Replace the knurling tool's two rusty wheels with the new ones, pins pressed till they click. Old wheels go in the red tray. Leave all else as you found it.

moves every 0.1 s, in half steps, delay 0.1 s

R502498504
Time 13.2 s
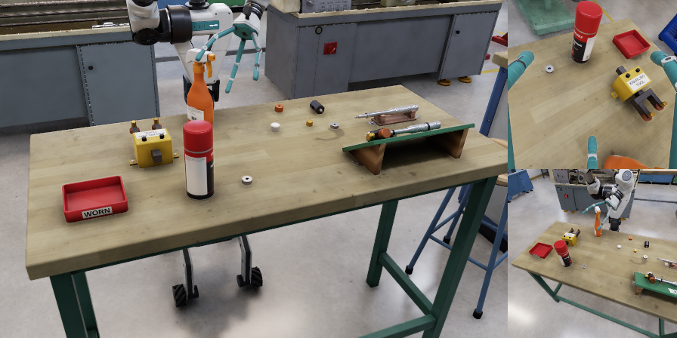C532 R484623569469564429417517552175t500404700i583548700m417548700e425543611

R502494504
R502482504e495500485
R500464504e494492477
R500448504e491482471
R502436504e491472476
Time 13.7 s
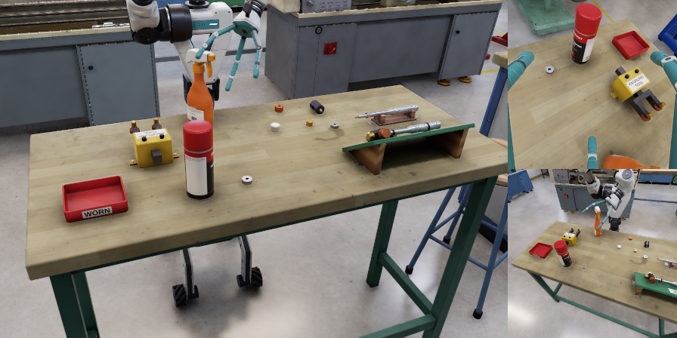C532 R484619569469564429417517552175t500404700i583548700m417548700e424541608

R502436504e493468481
R503440503e495466485
R501446502e498466486
R502448504e498464486
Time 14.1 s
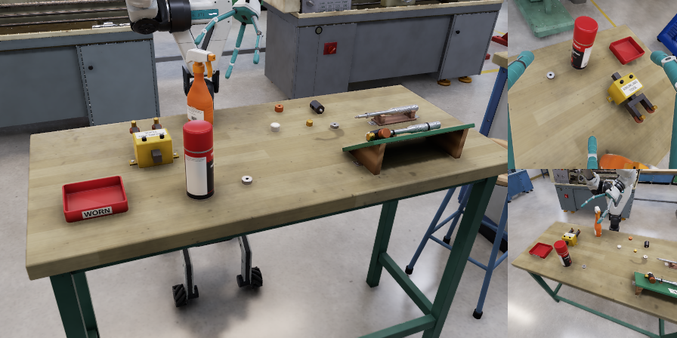C532 R484609570469564429417517552175t500404700i583548700m417548700e423535606

R501448502e498464486
R502446504e498464486
R502446504e498464486
R503446503e498464486
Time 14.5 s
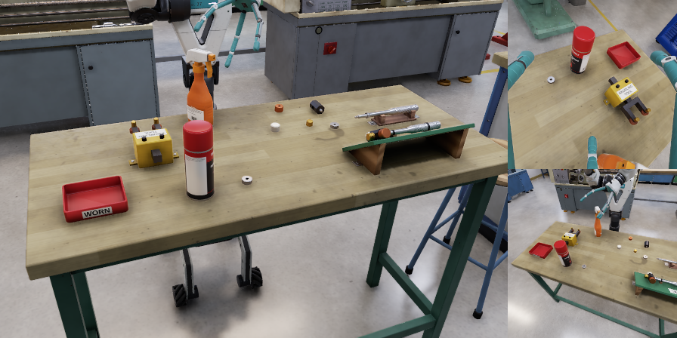C532 R484600570469564430417517552175t500404700i583548700m417548700e423529603

R501448502e499466483
R502454504e500470480
R502464504e501478478
Re502492479
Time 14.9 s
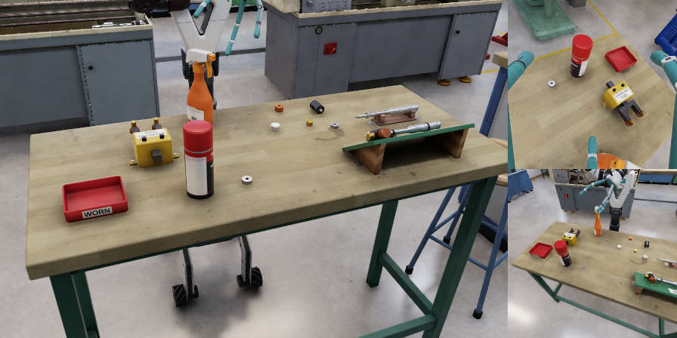C532 R484592569469564429417518552175t500404700i583548700m417548700e423523601

hold
hold
hold
R502496504
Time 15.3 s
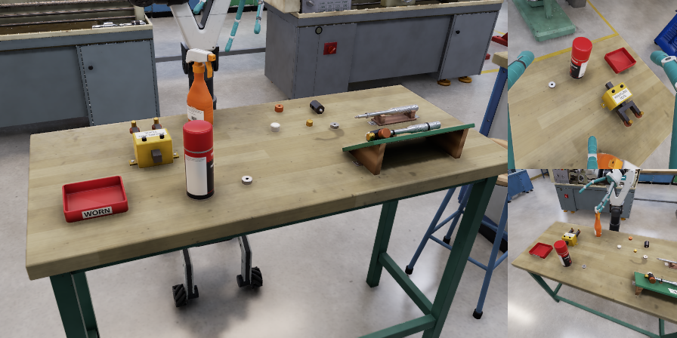C532 R484591569469564429417517552175t500404700i583548700m417548700e423523599

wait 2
B502504500
B508514500
B516527500
B523539500
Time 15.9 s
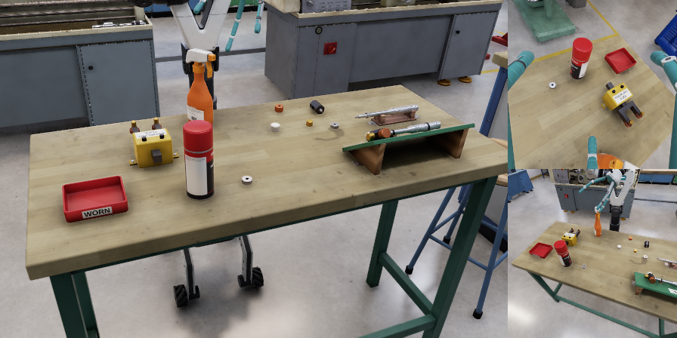C532 R486590568470564429417518552175t500404700i583548700m417548700e430523598

B526545500
B525544500
B521535500
B514521500
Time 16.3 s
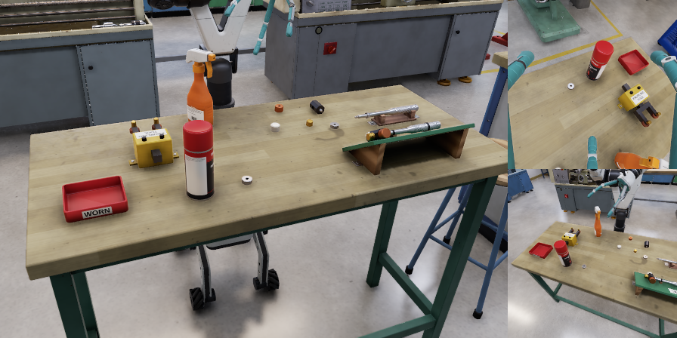C532 R512591565469563429416517552175t500404700i583548700m417548700e452523595

hold
hold
R470496496
hold
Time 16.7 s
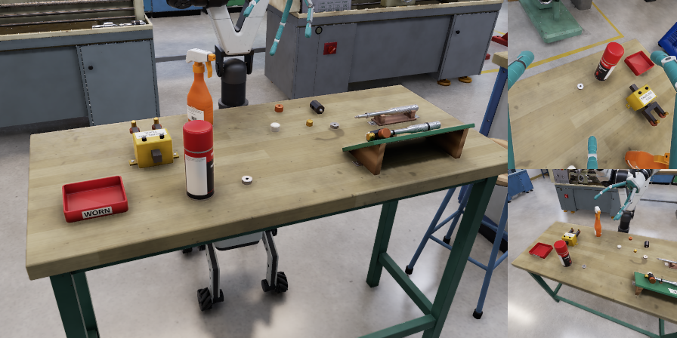C532 R513590564469563429417517552175t500404700i583548700m417548700e449523593

hold
hold
hold
hold
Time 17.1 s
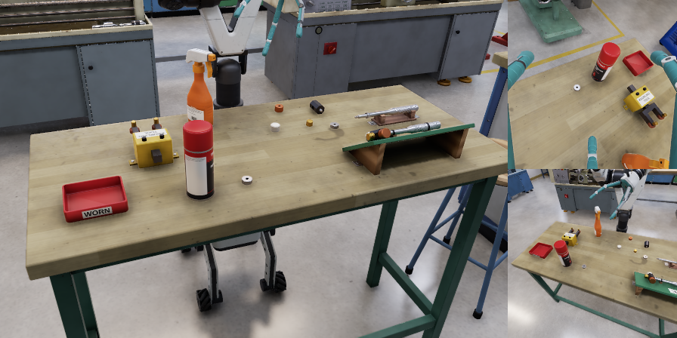C532 R512590563469564430417518552175t500404700i583548700m417548700e452523593

hold
hold
hold
hold
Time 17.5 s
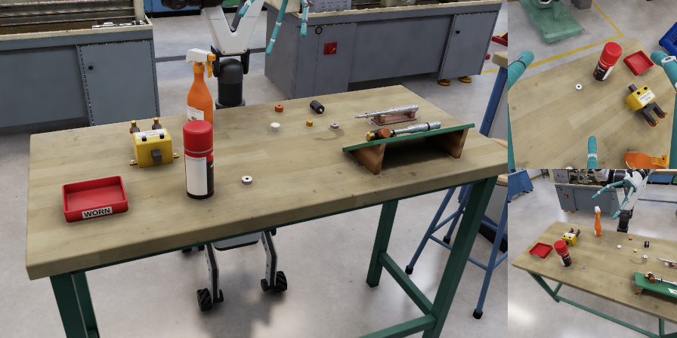C532 R513590564469564429417517552175t500404700i583548700m417548700e452523593

hold
R491500504498506496500t500504500i497498500m503498500e490496502
R480500505498510490500t500509500i492495500m508495500e480488505
R463504506496518482500t500512500i490494500m510494500e464478512
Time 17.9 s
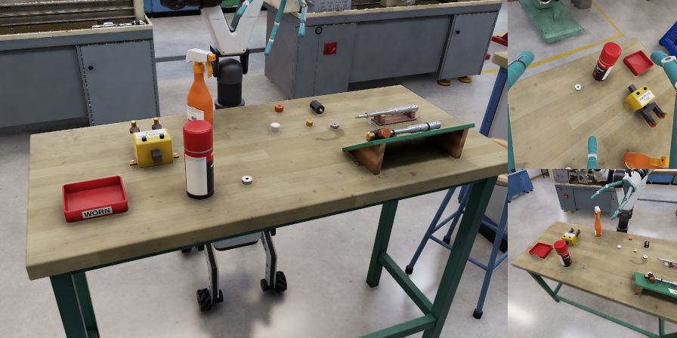C532 R512590563469564430417518553175t500405700i582548700m418548700e451523593

R449506508495526476500t500511500i490495500m510495500e453472517
R439510510494530472500t500511500i490495500m510495500e446468521
R434510510496534471500t500511500i490495500m510495500e443468524
R433514508496534471500t500511500i491494500m509494500e441470525
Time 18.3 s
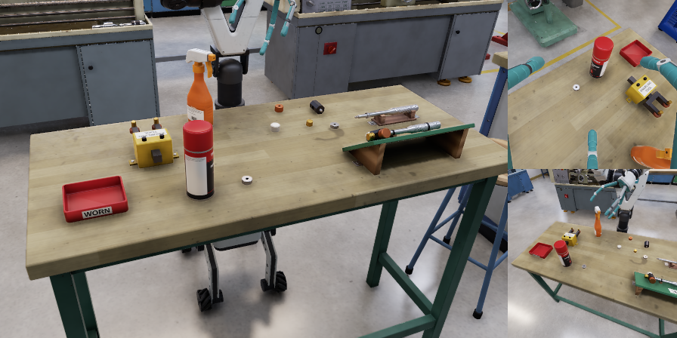C532 R503592564468566432430531564143t500422700i567539700m433539700e442517597

R433516508493534470500t500511500i491494500m509494500e439482515
R433520508493534470500t500511500i491494500m509494500e438496504
R433522508494536472500t500511500i490495500m510495500
R433524507494536472500t500511500i490495500m510495500
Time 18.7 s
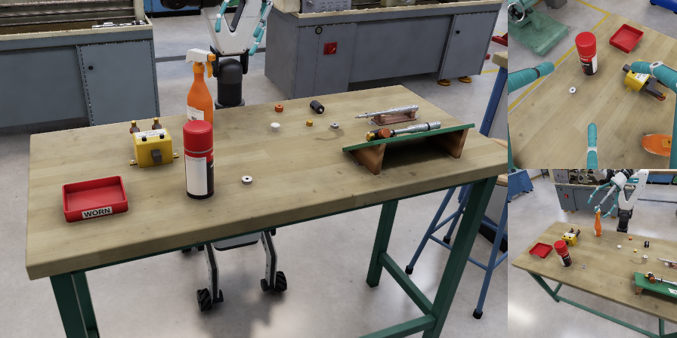C532 R493595565467569436447543573118t500435700i557533700m443533700e435514599

R433526507494536472500t500510500i490495500m510495500
R433530508492536473500t500507500i491494500m509494500
R433532508492536473500t500501500i499499500m501499500
R433534508493536475500t500504500i496497500m504498500
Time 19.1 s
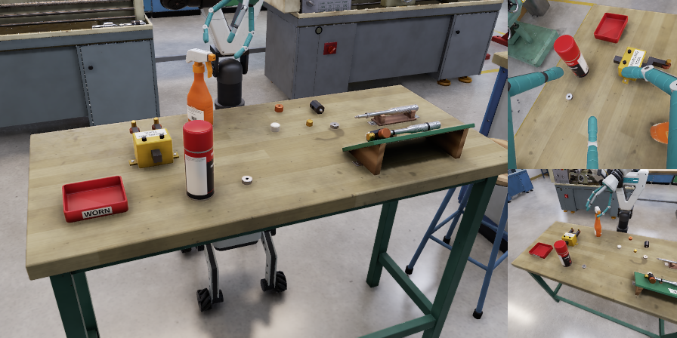C532 R480601566465572440475554580089t500448700i544525700m456525700e421517598

R436536509493536475500t500501500i501501500m499501500
R441534510494534477500e442520498
R449532508495530480500t500498500
R459524508495524485500t500499500
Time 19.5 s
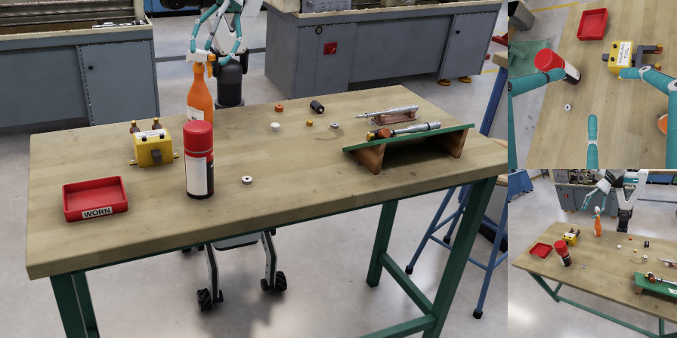C532 R468607568464575445500559580089t500450700i544526700m456526700e412521597

R470520507497518488500
R485510505
hold
hold
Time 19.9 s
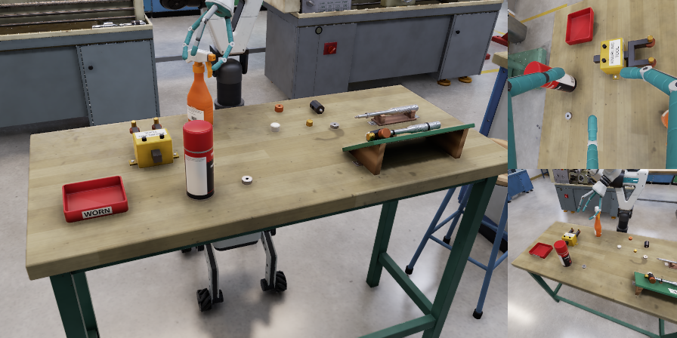C532 R463611568464577447512560579090t500449700i544526700m456526700e408522597

R502498504
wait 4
R503496505
hold
R503496505
R504496505
hold
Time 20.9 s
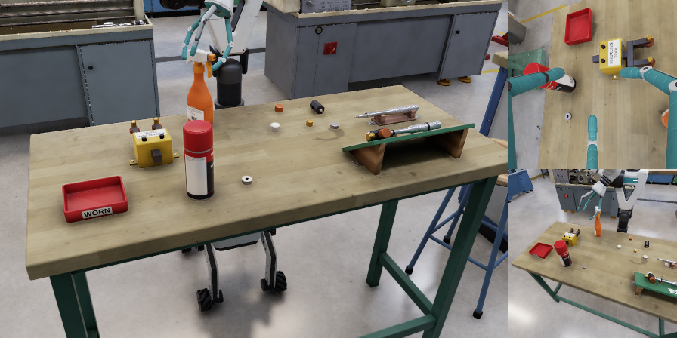C532 R463611569464577447512560579090t500449700i544526700m456526700e408522597

hold
R502498504
R495500504499502498500t500504500i496498500m504498500
R484506508504504494500t500510500i491495500m508495500
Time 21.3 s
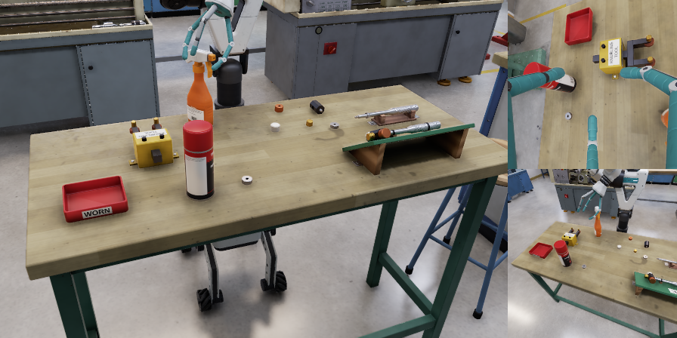C532 R463611569464577447512560579089t500450700i544526700m456526700e408522597

R467516509508508488500t500512500i490494500m510494500
R446528512513512481500t500512500i490494500m510494500
R430540515517516475500t500512500i490494500m511494500
R422550516522518472500t500513500i489494500m511494500
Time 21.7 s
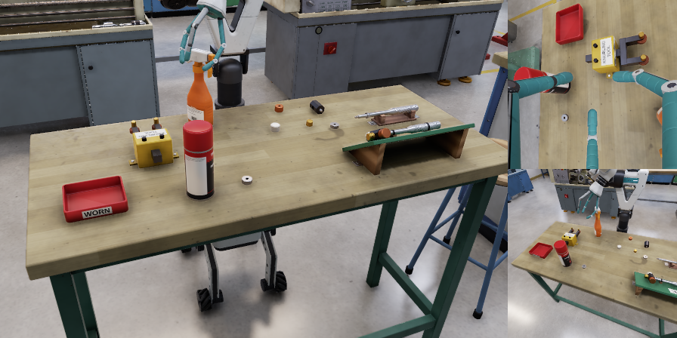C532 R456615570469583454522553581059t500465700i531518700m469518700e394529598

R422556516524520471500t500513500i489494500m511494500e356598535
R426564516526522470500t500503499i497498499m503498499
R432570516524522471500t500511497i486492496m514492496e372630543
R434576515525522473500t500502500i497498500m503498500e384638549
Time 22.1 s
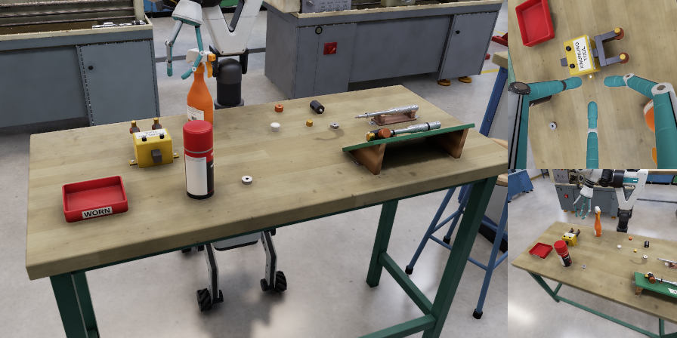C532 R443627574480593470541536584035t500477699i521512699m479512699e371547604

R438580513526522475500t500507499i491495498m509495498e397640554
R441584511529524476500t500497502i503501502m497501502e411632561
R448584511527522477500i502501501m498501501e428616564
R456582509524520480500t500497501e443598559
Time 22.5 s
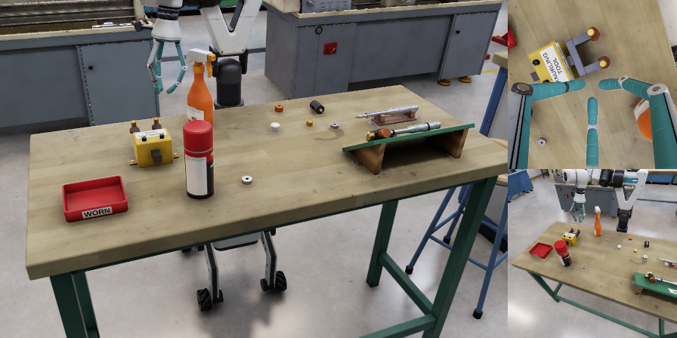C532 R434641576492599488556515582027t500479700i517510699m483510699e356568613

R466570507519516485500e458580548
R474556505515514489500
R484538503512510492500
R493520503
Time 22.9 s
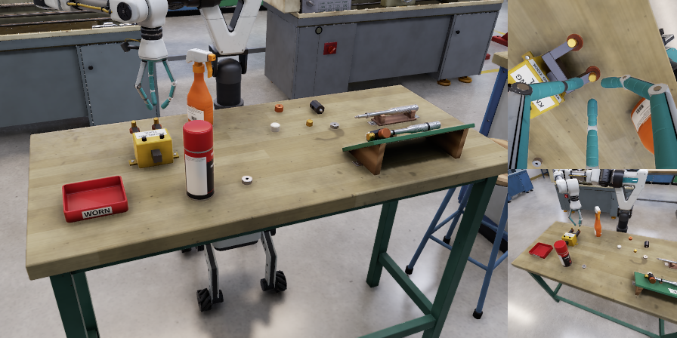C532 R429652578499600499563502578030t500478700i518510699m482511699e351578619

hold
R502500504
hold
hold
R501508502t500501500
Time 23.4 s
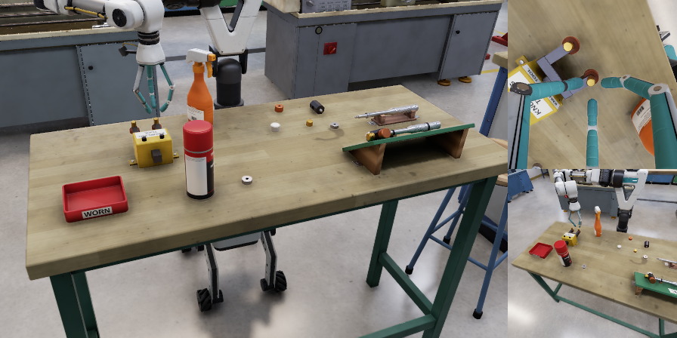C532 R428654578500600500564500577030t500478700i518510699m482511699e351579619

R502520499500498500500
R502534499
R502540499500498500500t500503500i498499500m502499500
R501538502t500505500i496498500m504498500
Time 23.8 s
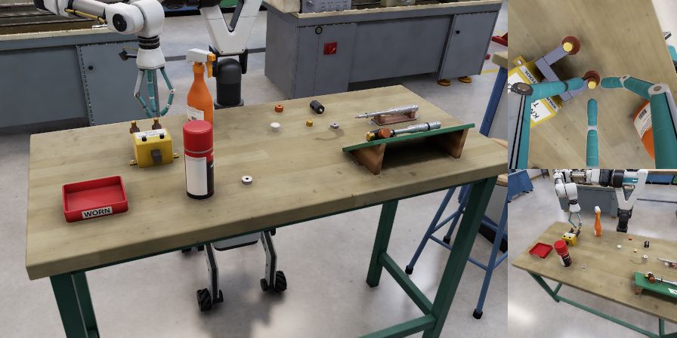C532 R428657577500600500563500577029t500479700i518510699m482511699e351579619

R501530502t500505500
R502518504t500505500i496498500m504498500
Rt500505500i496498500m504498500
Rt500505500i496498500m504498500
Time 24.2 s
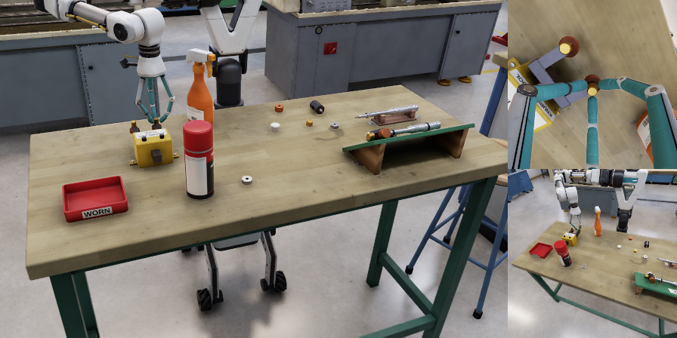C532 R428663577500600500563500578016t500487700i513508699m487508699e351580619

Rt500505500i496498500m504498500
Rt500500499i496497500m504497500
Rt500506498i494496498m506496498
Rt500517493i481489491m519488491
Rt500528488i469482483m531482483
R502494504t500529487i466481481m534480481
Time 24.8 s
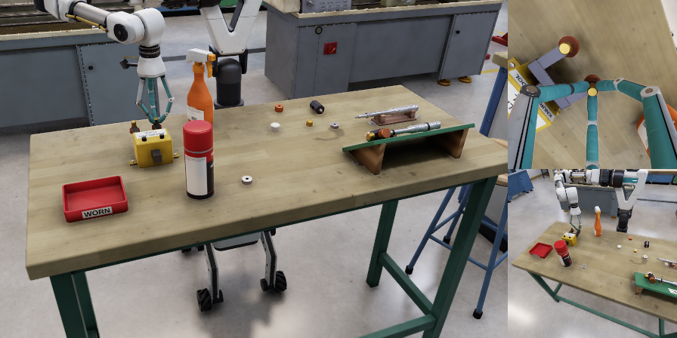C532 R428663577500600500563500578009t500490699i510505699m490506699e351580619

R503488503
R503480503m535481481
R503474503
R503462503
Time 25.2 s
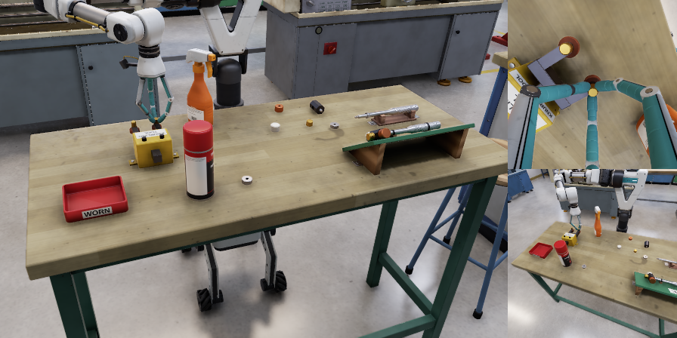C532 R428662577500600500563500578008t500491698i509505699m490506699e351580619

R503454503
R503440503
R503440503t500525489i465483481m534478480
R515450493
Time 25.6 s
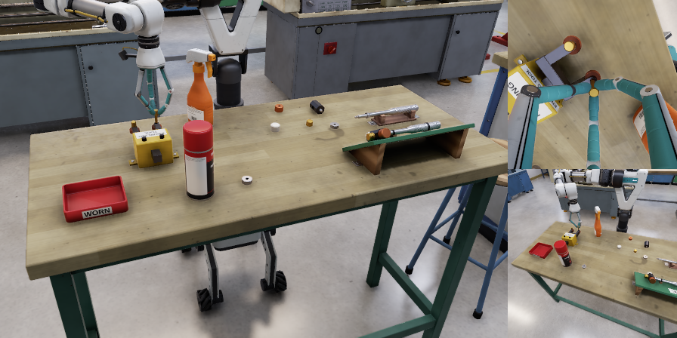C532 R428655577500600500563500578008t500492698i511503699m492509699e351580619

R533458481t500523490i462488481m531473480
R559466462t500519492i468490485m517481489
R585476446t500517493m512482491e561442422
R601486436t500491506i498511504m485497508e576440412
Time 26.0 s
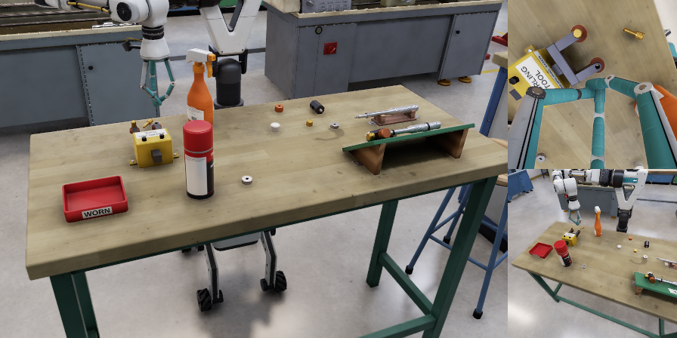C532 R436648572500600500563500578015t500509691i497486691m519502688e357573610

R579494451t500488508i505515508m479499511
Rt500487506i505515506
R514498496t500501500i487506498m496490501
Rt500497501i493509500m491494503
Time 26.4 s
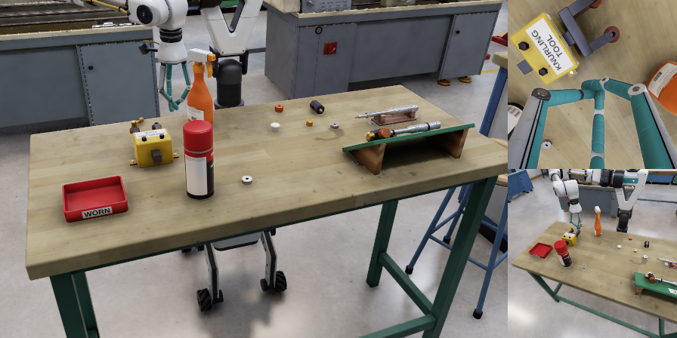C532 R446647565499600500563500578009t500505695i501488695m515503693e366567601

Rt500494503i497512503m486497505
Rt500493504i500513503m484498506
Rm484498506
Rt500492503i501514503m483498506
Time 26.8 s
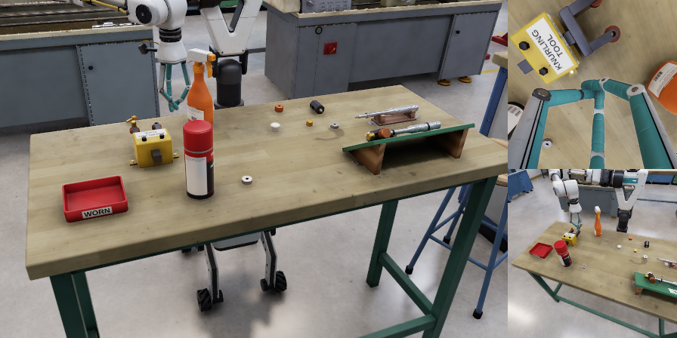C532 R446647565500600500563500578009t500505696i501488696m515503694e366567601

Rt500492503
hold
hold
hold
